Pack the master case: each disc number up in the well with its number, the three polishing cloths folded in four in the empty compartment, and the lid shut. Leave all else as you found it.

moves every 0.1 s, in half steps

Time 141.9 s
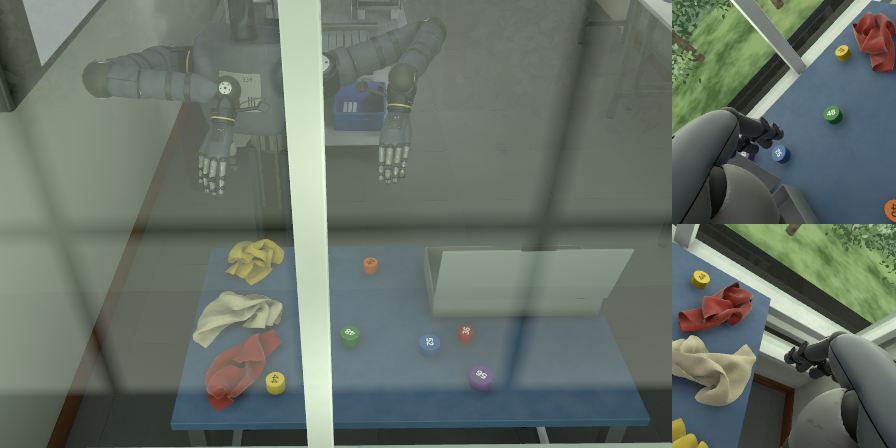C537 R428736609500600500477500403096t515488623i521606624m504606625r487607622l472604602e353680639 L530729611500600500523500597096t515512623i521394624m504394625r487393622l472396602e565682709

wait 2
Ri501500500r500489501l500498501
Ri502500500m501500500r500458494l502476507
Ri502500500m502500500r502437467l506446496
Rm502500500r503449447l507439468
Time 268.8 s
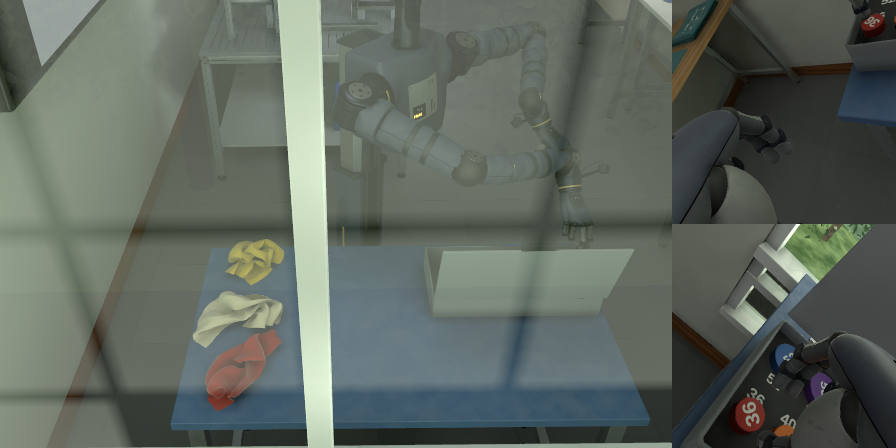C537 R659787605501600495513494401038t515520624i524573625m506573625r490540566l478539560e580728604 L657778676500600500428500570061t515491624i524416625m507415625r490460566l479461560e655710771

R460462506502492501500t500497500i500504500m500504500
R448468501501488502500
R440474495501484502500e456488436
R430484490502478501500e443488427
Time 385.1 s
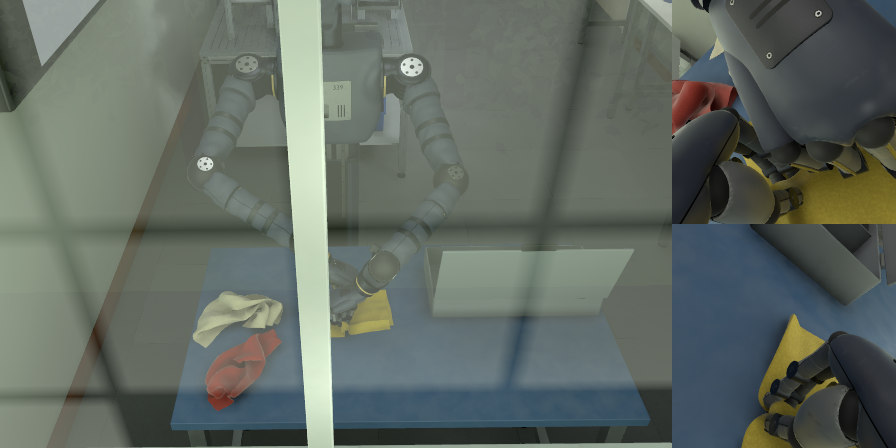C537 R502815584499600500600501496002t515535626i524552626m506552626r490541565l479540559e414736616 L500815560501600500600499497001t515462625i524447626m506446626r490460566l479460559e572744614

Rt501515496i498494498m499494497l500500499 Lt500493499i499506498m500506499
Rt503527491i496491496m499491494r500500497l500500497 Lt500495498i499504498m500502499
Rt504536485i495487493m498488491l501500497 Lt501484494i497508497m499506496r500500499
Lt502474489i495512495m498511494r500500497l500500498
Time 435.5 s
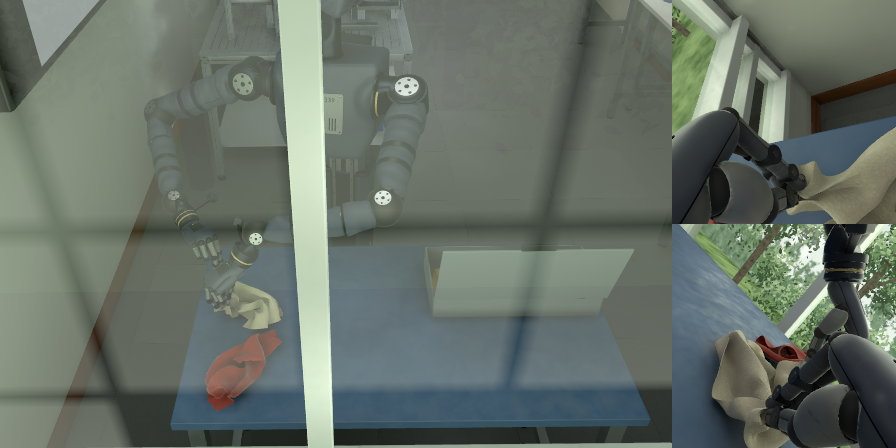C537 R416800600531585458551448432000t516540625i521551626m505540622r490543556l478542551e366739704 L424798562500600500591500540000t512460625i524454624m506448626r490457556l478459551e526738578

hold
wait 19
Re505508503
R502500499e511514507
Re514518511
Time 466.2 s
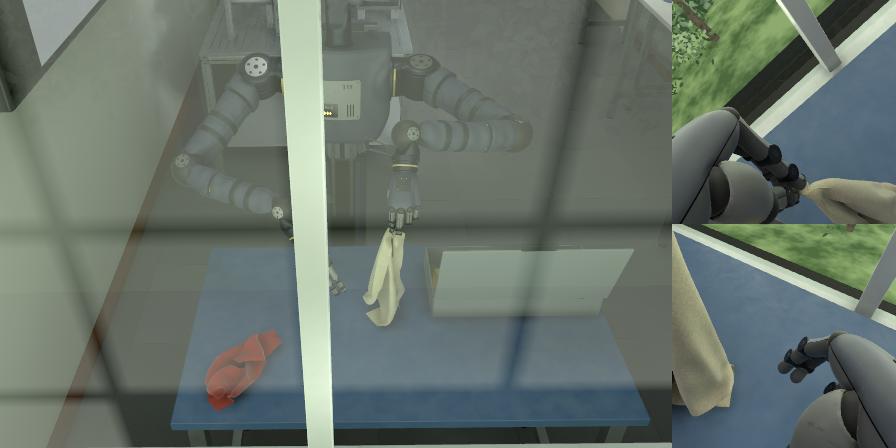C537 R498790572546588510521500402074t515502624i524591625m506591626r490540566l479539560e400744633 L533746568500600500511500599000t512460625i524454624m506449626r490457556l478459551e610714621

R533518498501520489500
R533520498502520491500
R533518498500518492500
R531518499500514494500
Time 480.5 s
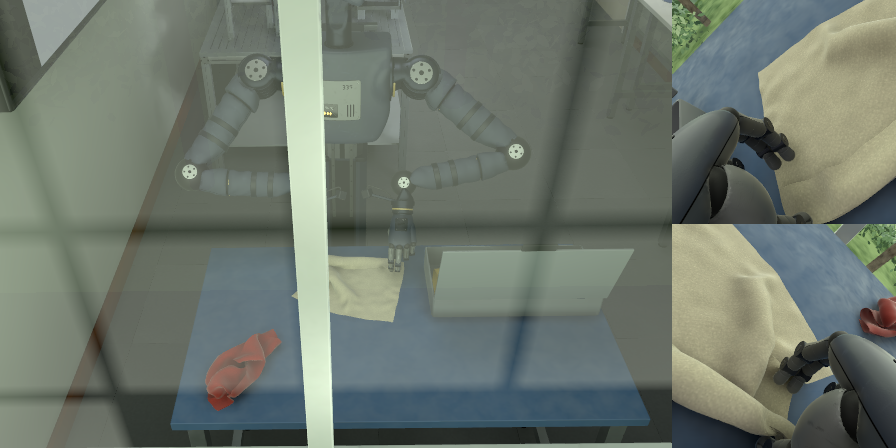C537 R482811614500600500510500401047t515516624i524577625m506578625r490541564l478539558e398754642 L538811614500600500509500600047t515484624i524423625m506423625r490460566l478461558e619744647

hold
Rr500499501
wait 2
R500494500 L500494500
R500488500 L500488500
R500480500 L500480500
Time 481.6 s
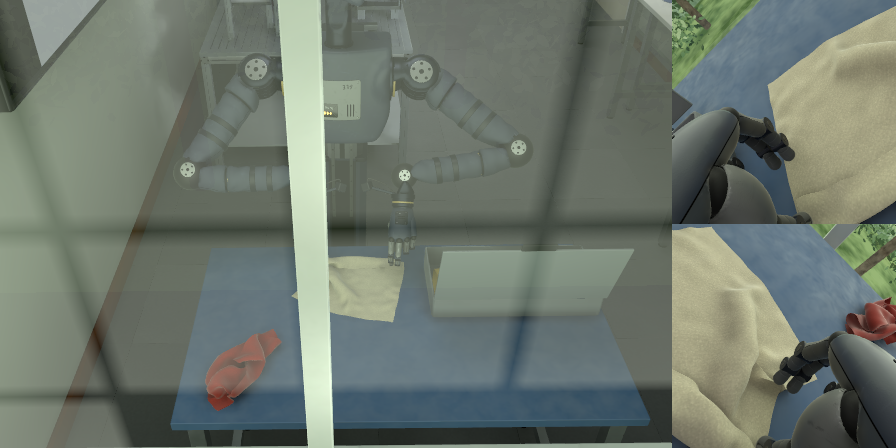C537 R481804613500600500508500400047t515516624i524577625m506578625r490540566l478539559e398751641 L538804613500600500510500599047t515484625i524423625m506423625r490460566l478461559e620740645

R488458481500514500500 L494462458500508500500
R484466475500520500500 L490468445500510500500
R484472469500524500500 L486476433500510500500
R484484461502528501500e514494483 L484486425502512499500
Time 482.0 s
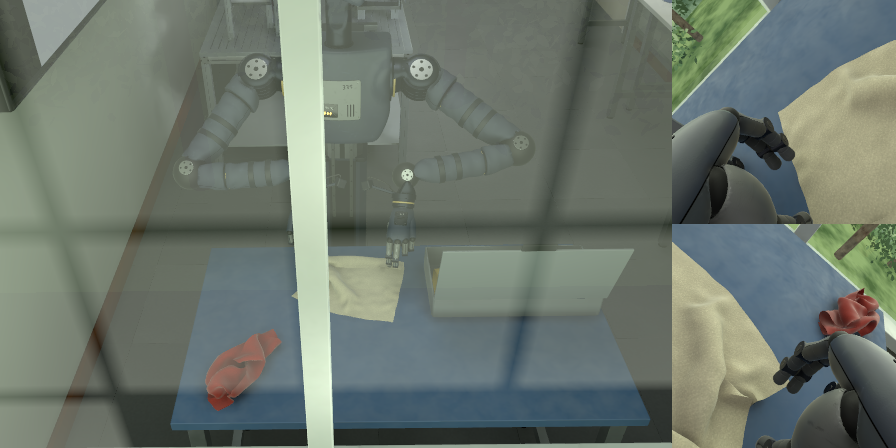C537 R478795608500600500494500400047t515516624i524577625m506578625r490540566l478539559e398750639 L536796601500600500517500598047t515484625i524423625m506423625r490460566l478461559e619736640

R485492458502530501500e516496483 L485494423502512499500
R487502456502532499500e519504486 L484502419502512499500
R488510453502532499500e522508489 L483510422502512499500
R489516457502528499500 L483516430501510502500
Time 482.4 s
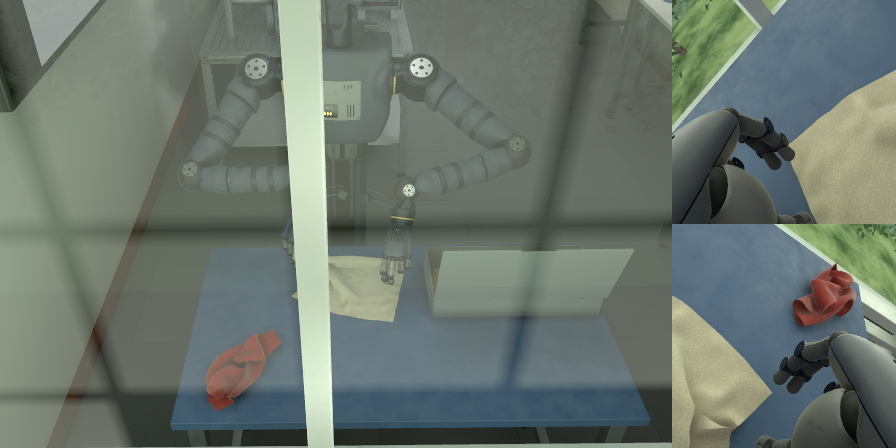C537 R476795600501600502474502404047t515516624i524577625m506578625r490540566l478539559e402750636 L533797586501600502525498597047t515484625i524423625m506423625r490460566l478461559e614734633

R489522464500524500500 L485520438501508502500
R491528471500520500500 L489524449500506500500e476502476
R495532476500514500500 L492526459500504500500
R497532482500508500500 L496528472
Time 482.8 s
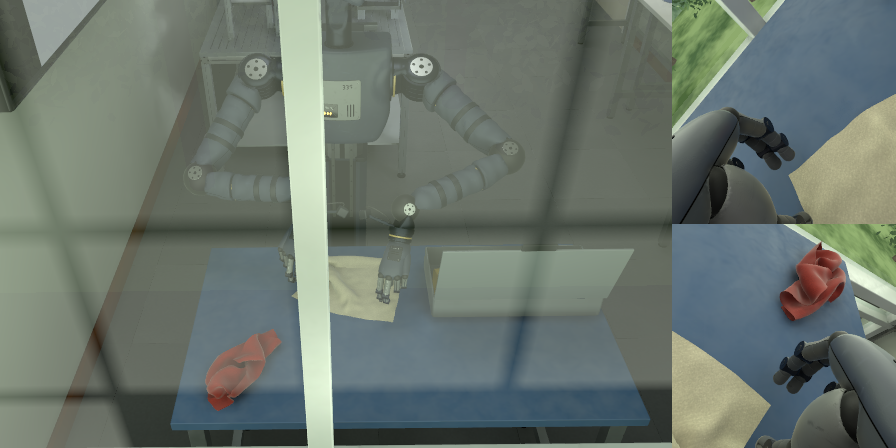C537 R474800592501600503458503409046t515516624i524577625m506578625r490540566l478539559e406753635 L530801573501600503531497595047t515484625i524423625m506423625r490460566l478461559e609735628

R497528489500504500500 L497524484
R498522494500502500500 L499518490
R499516498500502500500 L500514494
L499508496
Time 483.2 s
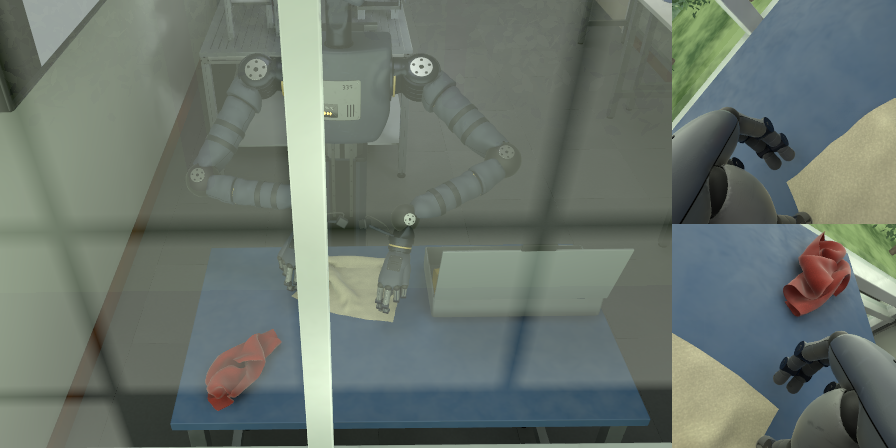C537 R473806590501600503455503411046t515516624i524577625m506578625r490540566l478539559e407754636 L530806569501600503531497595047t515484625i524423625m506423625r490460566l478461559e607737627

R500502500
R500500500
hold
hold
R500504500 L500504500
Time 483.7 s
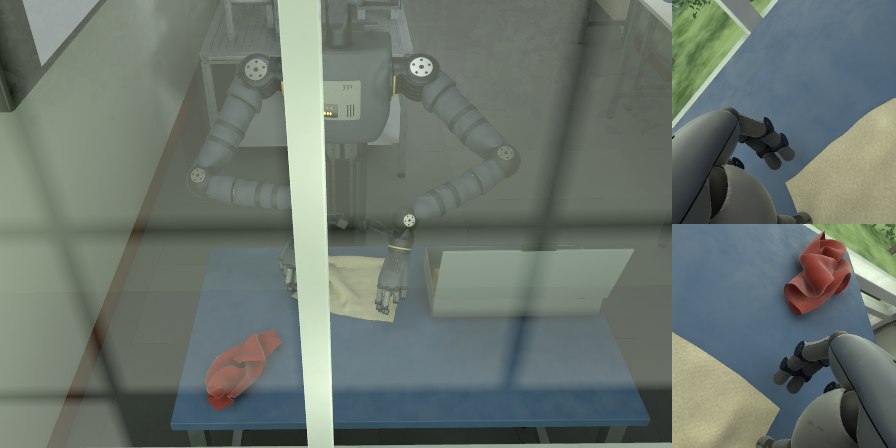C537 R473807590501600503454503411046t515516624i524577625m506578625r490540566l478539559e407755636 L529807569501600503531497595047t515484625i524423625m506423625r490460566l478461559e607737627

R500510500 L500510500
R500518500 L499518498
R498522501e501502502 L499522498500498500500
R498522501e501502502 L499522498500496500500
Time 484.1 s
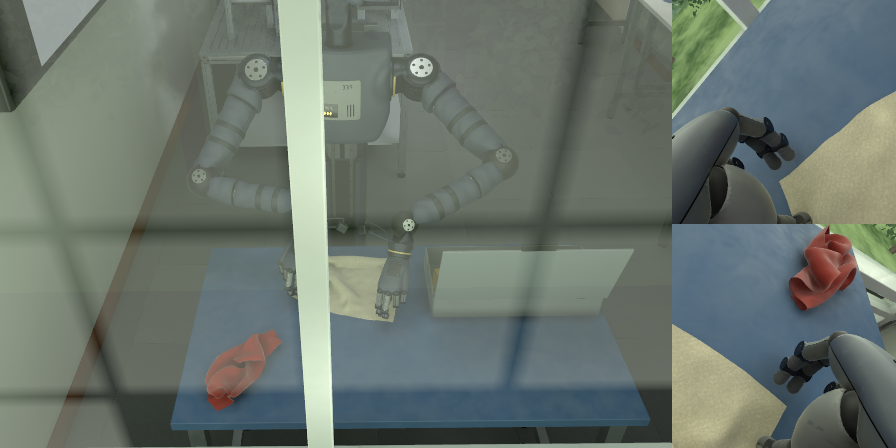C537 R473811590501600503454503411046t515516624i524577625m506578625r490540566l478539559e407755637 L529811569501600503530497595047t515484625i524423625m506423625r490460566l478461559e606739627

R498520501e501504504 L499520498
R501518502e501504504 L501518498
R500514500 L499514498500498500500
R500512500 L500512500
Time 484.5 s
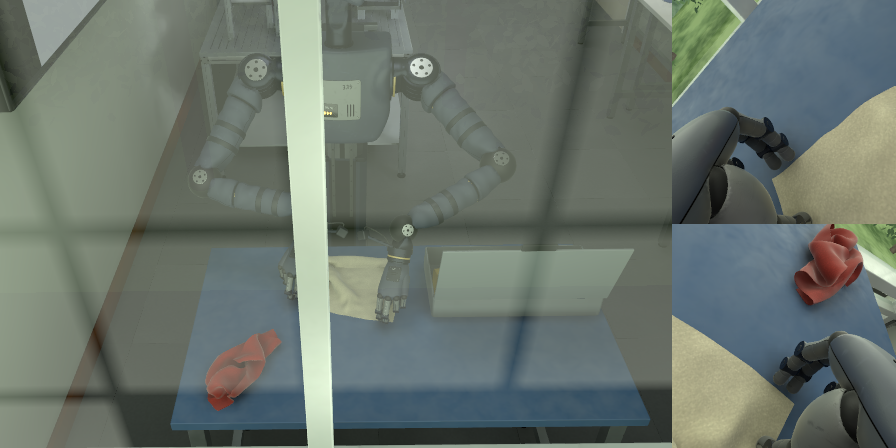C537 R473814589501600503454503411046t515516624i524577625m506578625r490540566l478539559e408756637 L529814568500600503529497596047t515484625i524423625m506423625r490460566l478461559e605741627

R500510500 L500508500
L500506500
R498506501
R498506501500500500500 L500504500
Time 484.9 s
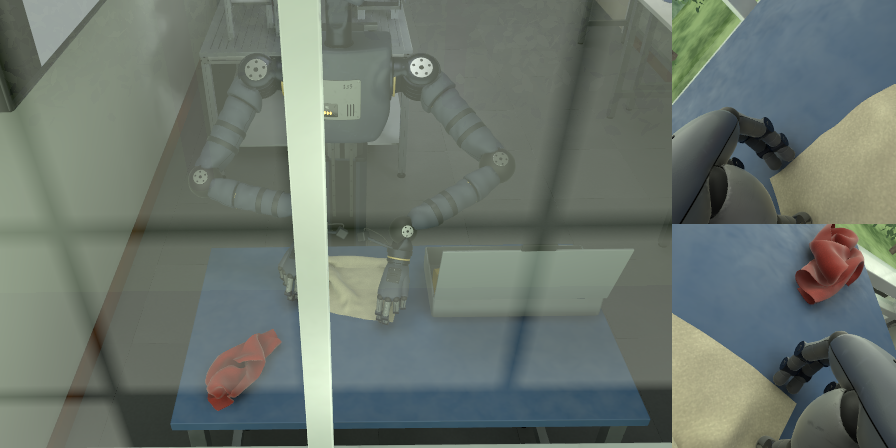C537 R473815589501600502454503411046t515516624i524577625m506577625r490540566l478539559e408756638 L529815568501600503529497596047t515484625i524423625m506423625r490460566l478461559e604741627

Rm500500501
hold
Ri500501501
Rt500504500i500497501m500496501 Lt500495500i500503501m500503501
Rt500505500i500495500m500495500 Lt500494500i500504501m500504501
Rt500505500i500494500m500495500 Li500505500m500505500
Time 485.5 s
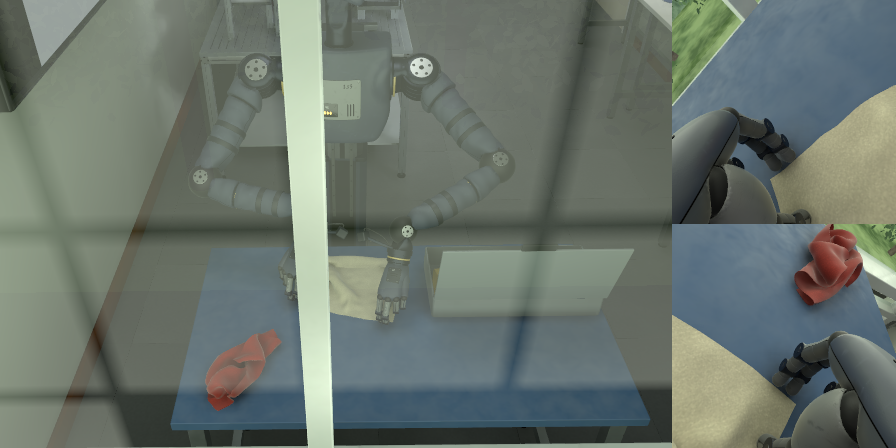C537 R473815589501600501454502411043t515518624i524576626m506576626r490540566l478539559e408757638 L529815568500600502529498596043t515482625i524424626m506424625r490460566l478461559e604741627

R501506502t500505500i500494500m500495500 Lt500495500i500507500m500506500
Rt500504500i500494500m500495500 Lt500495500i500507500m500506500
Rt500504500i500493500m500495500 Lt500495500i500506500m500505500
Rt500504500i500493500m500495500 Lt500495500i500507500m500506500
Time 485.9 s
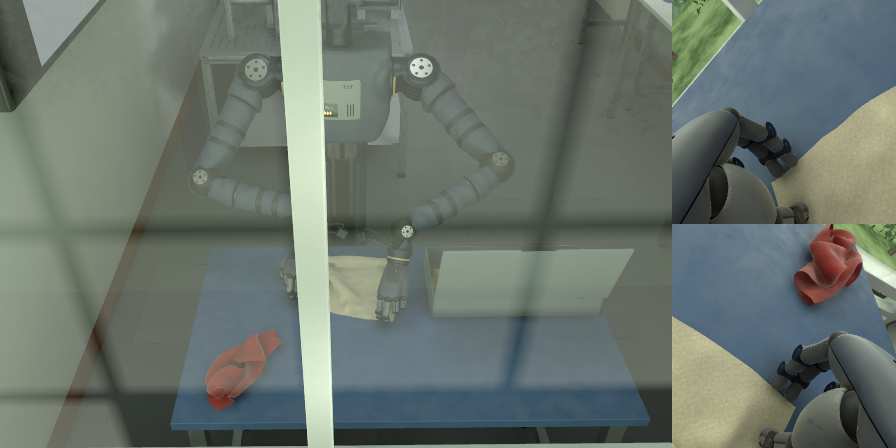C537 R473815589501600501454502411031t515524624i524571626m506568625r490540566l478539559e408757638 L529815568500600502529498596029t515475625i524430626m506432626r490460566l478461559e604741627

Rt500504500i500493500m500495500 Lt500495500i500508500m500506500
Rt500505500i500492499m500495500 Lt500495500i500508500m500506500
Rt500505500i499492499m500495500 Lt500495500i500508499m500506500
Rt500505500i499492499m500495500 Lt500495500i499509499m500506500
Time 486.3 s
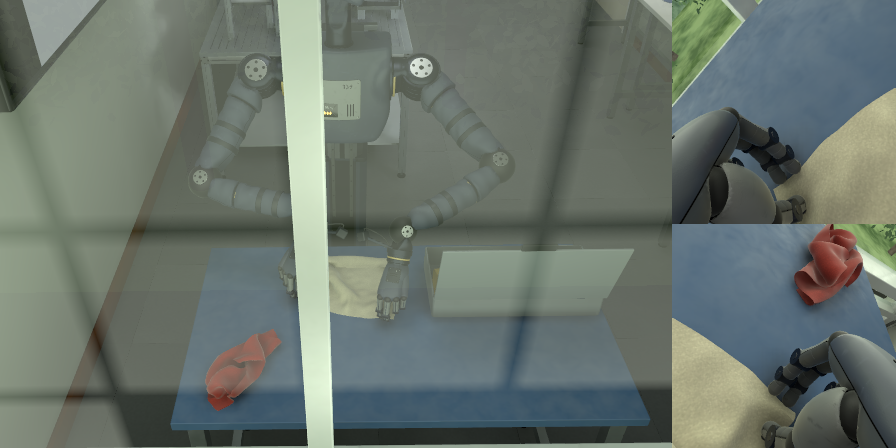C537 R473815589501600501454502411021t515528625i524565626m506563625r490540566l478539559e408757638 L529815568500600502529498596017t515470625i524437626m506438626r490460566l478461559e604741627

Rt500505500m500495500 Lt500495500m500506500
Rt500505500i500495500m500495500 Lt500495500i500506500m500506500
Rt500505500i500495500m500495500 Lt500494500i500506500m500506500
Rt500506500i500495500m500495500 Lt500494500i500506500m500506500
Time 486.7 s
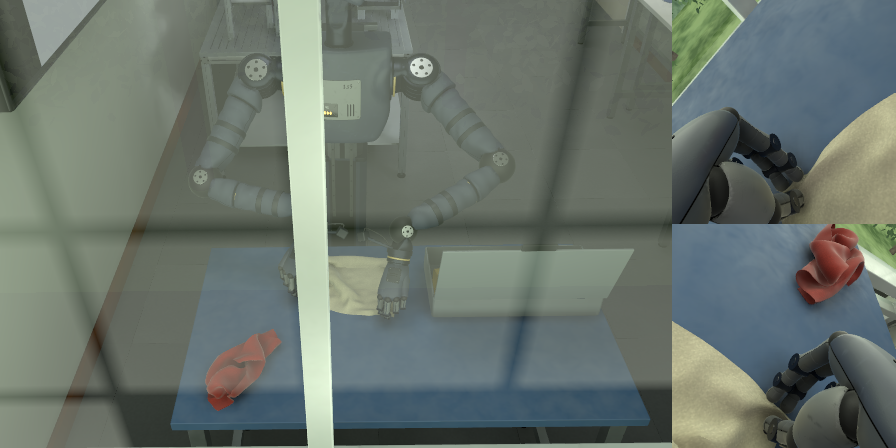C537 R473815590502600502455503411009t515533625i524558625m506557625r490540566l478539559e408757638 L529815568500600503529497596004t515464625i524445626m506446626r490460566l478461559e604741627

Rt500506500i500495500m500495500 Lt500493499i500507498m500506499
Rt500506500i500495500m500495500 Lt500492499m500506499
Rt500507500i500495500m500494500 Lt500493499i499502499m500502499
Rt500503499i500494499m500494499 Lt501485495i498504499m499506497r500500498l501500499
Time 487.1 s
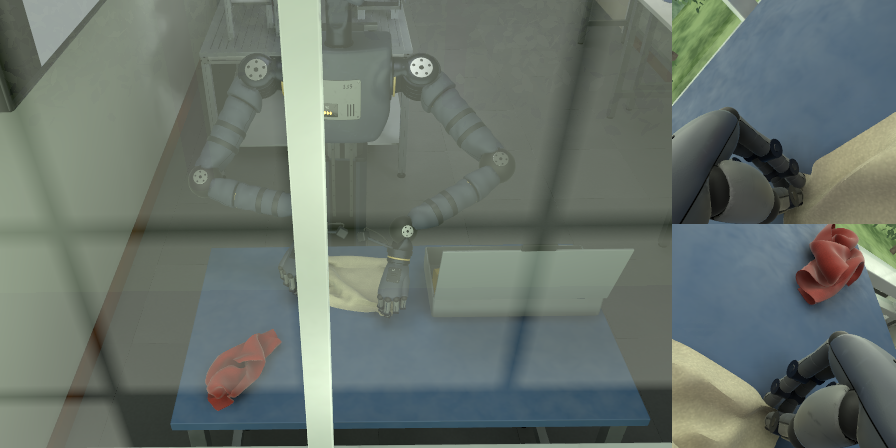C537 R473815589502600502455503411000t515537626i524553626m506551626r490540566l478539559e408756638 L529815568501600503529497596000t515462626i524452625m507450626r490460566l478461559e604741627

Rt501510497i499496498m500496498 Lt502474489i496509496m498512493r500500497l501500497
Rt502522492i497490496m499491494r500500498l501500499 Lt503468484i496513494m498515491
Rt503532487i496487495m498486492r500500497l501500497 Lr500500497l501500497
Rt504535484i496487494m498484491 Lt503470485i498512494r500500497
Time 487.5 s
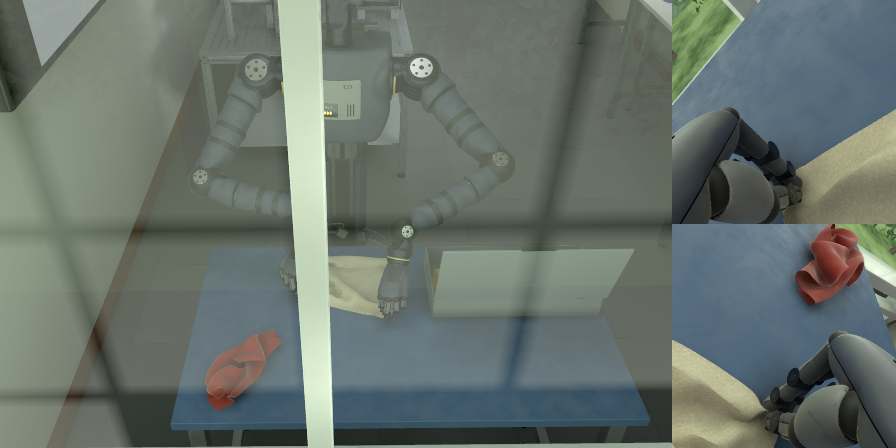C537 R473815589502600502455503411000t515537626i524548625m507551626r490540564l479539558e408757638 L529815568501600503529497596000t515460625i520452625m507450626r490460563l479461556e604741627

Rr500500497 Li499513494l500499498
Rt504534485r500500497l500500498 Lr500500497l500500498
Rl501501498 Ll500500498
Rr500500497l501501498 Lt503470486i495509496m498515492r500499497l500499498
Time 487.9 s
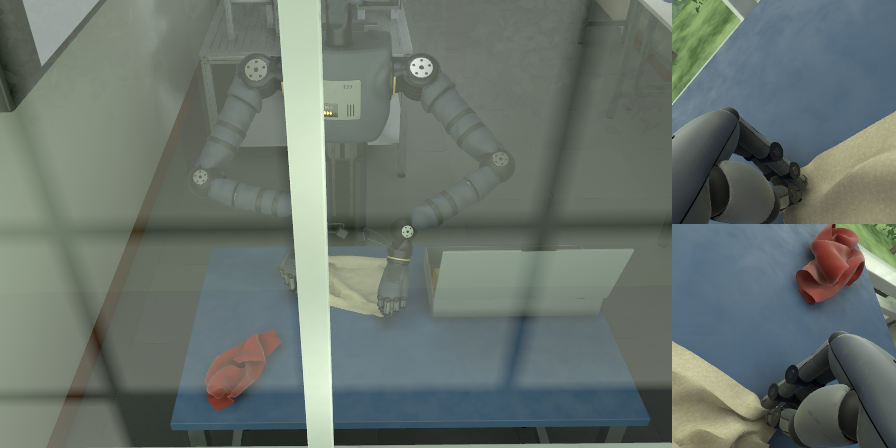C537 R473815590502600502455503411000t515541625i526548625m505548625r490540561l479540555e408757638 L529815568501600503529497596000t516459625i525455624m507449626r490460560l479460554e604741627

Rl500501498 Ll500499498
Rr500501497l500500498 Lr500499498
R498502499l500500498 L501500502500500500500r500499498l500499499
R498496499501498502500l500501498 L502496501
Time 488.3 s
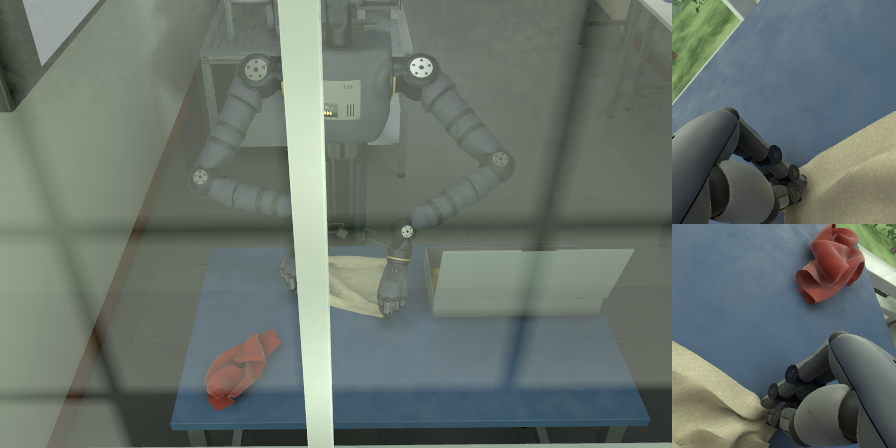C537 R473815590502600502455503411000t515541625i526548625m505548625r491541558l479540552e408757638 L529815569501600503529497596000t515459625i525455624m506449626r490459557l479459551e604741627

R497488497499496502500r499501499 L502490501498500501500r499499499
R499482496498496501500r499501499 L501484502r499498499
R499478498498494501500 L501482502498500501500
R499478498498494501500r500501499 L501482502498500501500
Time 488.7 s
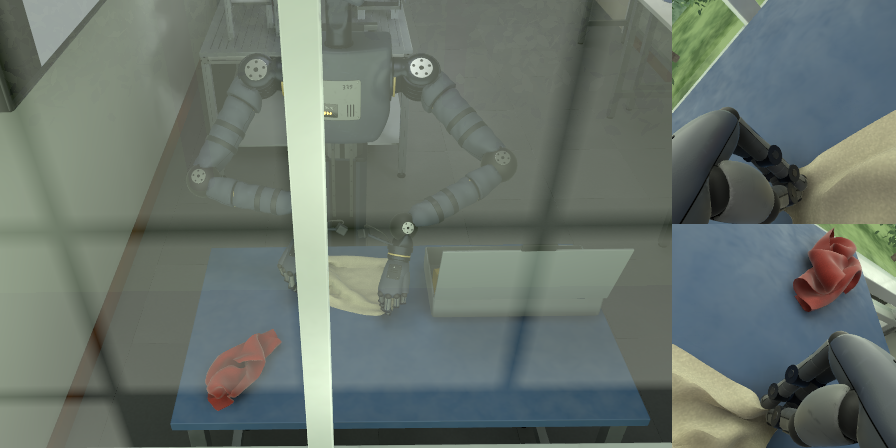C537 R473812589501600502457502410000t515541625i526549625m505548625r490542557l478542551e406755637 L529813569500600502529498596000t516459625i525455624m506449626r490457556l478458551e606740628

R499480496498494501500 L502484501498500501500
R499480496498494501500r500501499 L502484501498500501500
R499484496 L501486502
R499488498498498501500 L501490502
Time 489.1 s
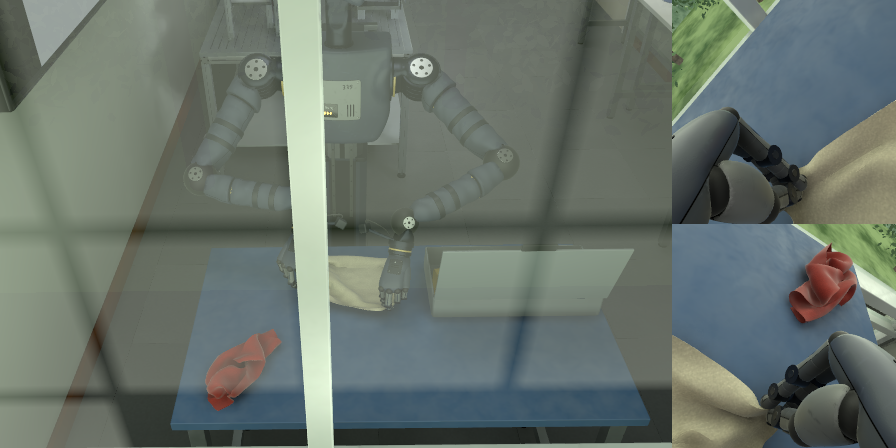C537 R473808588500600500461500408000t515541625i526549625m505548625r490542556l478542551e405753637 L530809569500600500529500596000t516459625i525455624m506449626r490457556l478458551e607739628

hold
R500498500
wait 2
R499496498500498500500 L500494500
R498490494500496500500 L501488502
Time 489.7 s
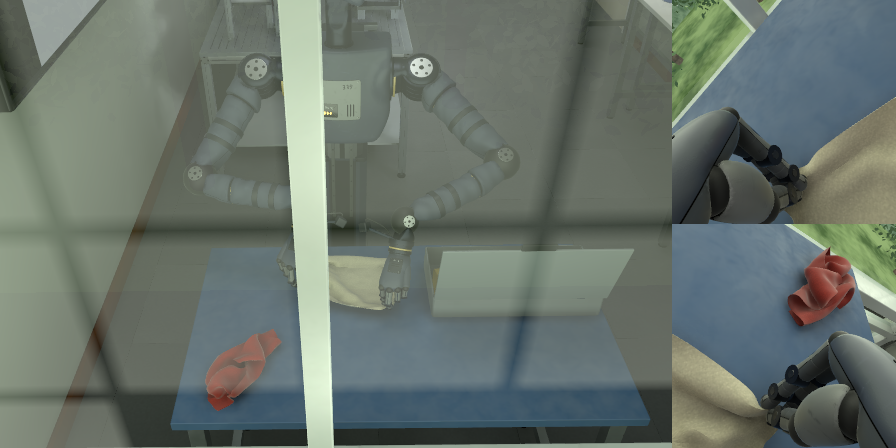C537 R473806588500600500462500407000t515541625i526549625m505548625r490543556l478542551e405753636 L530808569500600501529500596000t516459625i525455624m506449626r490457556l478458551e607739628

R497484490500494500500 L502482501498498501500
R498480488500492500500 L502478501498496501500e505486496
R500474485500490500500 L504472501500494500500
R497470482500488500500e488474487 L505468503
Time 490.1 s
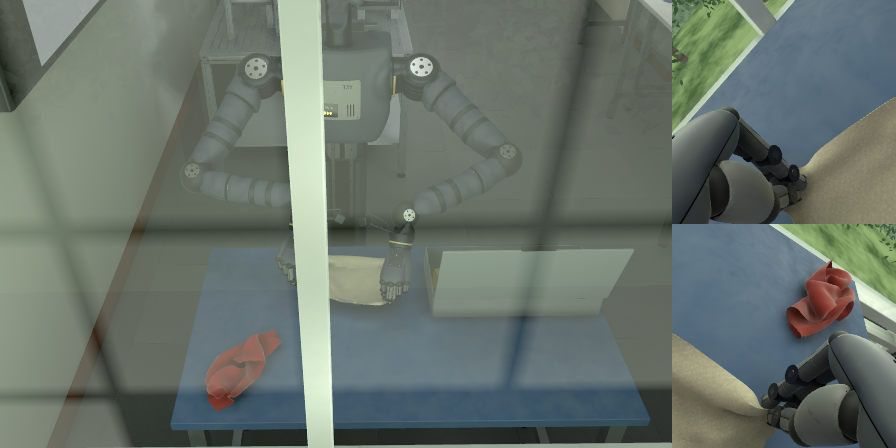C537 R472802585500600500467500405000t515541625i526549625m505548625r490543556l478542551e403750635 L530803570500600500526500596000t516459625i525455624m506449626r490457556l478458551e609736628

R497468482500486500500 L505464503500496500500
R497466482500486500500 L505464503500494500500
R498464480500486500500 L504460499500494500500
R498462480500486500500 L504458499502494499500
